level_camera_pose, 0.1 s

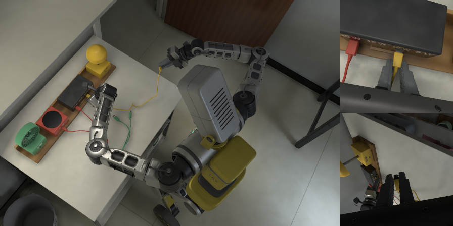R 128 1398 884, -72 69 -9, 69 71 -15, 11. L -209 1480 724, -45 85 26, 51 0 86, 15. Base. Camera 1516, 11 91 41, 99 -12 0
R532850471428569491569571485011 L448870431455585526551500586015 B500500500

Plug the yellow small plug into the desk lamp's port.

R532850471428568491569571485000 L447870431455585527551500586000
